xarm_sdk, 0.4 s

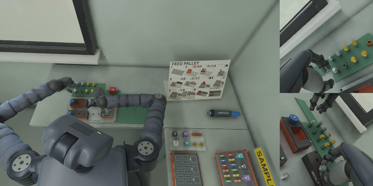R 523 18 61, 15 -1 -99, 91 40 13, 13, tips 15 32 124, 23 60 125, 6 61 126, -10 42 56, -22 42 51. L 600 192 113, 4 0 -100, -100 6 -4, 24, tips 15 -27 125, 23 -66 126, 6 -66 126, -10 -40 66, -21 -39 59. Camera -82 -153 1062, 54 -10 -84, -11 -99 5
right.set_servo_cartesian([522.8, 18.0, 60.8, 172.3, 4.0, 113.3])
right.set_gripper_position(118)
right.move_thumb(15.1, 32.2, 124.0)
right.move_index(23.2, 59.8, 125.2)
right.move_middle(6.3, 61.3, 125.6)
right.move_ring(-10.4, 42.3, 56.1)
right.move_little(-22.1, 42.2, 50.9)
left.set_servo_cartesian([600.1, 191.5, 113.3, -177.8, 0.1, -93.6])
left.set_gripper_position(212)
left.move_thumb(15.4, -27.0, 124.5)
left.move_index(23.5, -66.2, 125.6)
left.move_middle(5.9, -65.7, 125.6)
left.move_ring(-9.8, -40.5, 66.0)
left.move_little(-21.4, -38.9, 59.5)

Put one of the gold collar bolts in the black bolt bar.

right.set_servo_cartesian([530.1, -23.8, 97.5, 172.3, 4.0, 113.3])
right.set_gripper_position(166)
right.move_thumb(15.0, 29.8, 123.9)
right.move_index(23.2, 63.0, 125.2)
right.move_middle(6.3, 64.8, 125.7)
right.move_ring(-10.4, 42.3, 60.1)
right.move_little(-21.1, 40.2, 53.9)
left.set_servo_cartesian([627.0, 119.4, 88.3, -175.7, 0.1, -96.4])
left.set_gripper_position(215)
left.move_thumb(15.4, -27.0, 124.8)
left.move_index(23.5, -66.2, 125.9)
left.move_middle(5.9, -65.9, 125.8)
left.move_ring(-9.8, -40.6, 65.9)
left.move_little(-21.5, -39.0, 59.5)
